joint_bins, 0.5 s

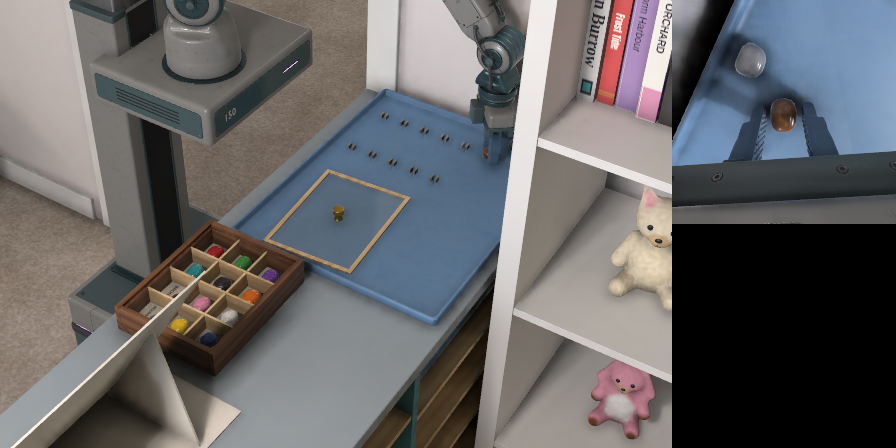R joints -27 52 -18 88 21 44 141, 619 148 18, 0 0 -100, 62 -78 0, 33. Torso joints 492. Base. Camera 1302 -1418 1291, -42 63 -65, 84 55 0

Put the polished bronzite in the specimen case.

128 127 127 128 128 129 128 44 128 128 128 128
